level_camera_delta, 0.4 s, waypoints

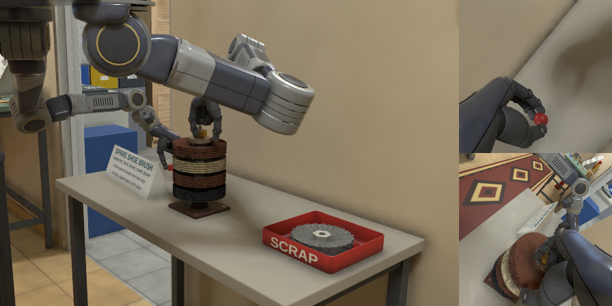R -54 260 1263, 0 100 0, -73 0 69, 33, tips 15 14 124, 16 79 125, 7 43 74, -10 40 66, -22 39 59. L -176 426 1587, 0 100 0, -93 0 -37, 11, tips 15 -32 125, 24 -59 126, 6 -58 126, -10 -43 56, -22 -42 51. Base. Camera 473, 0 23 97, 100 -2 0

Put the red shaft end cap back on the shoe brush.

R482501546500500500501t500500500i499501500m500500499r500500500l501500499 L500500501500500500489t502485496i497511496m500505498r500500500l501501501 B500500500
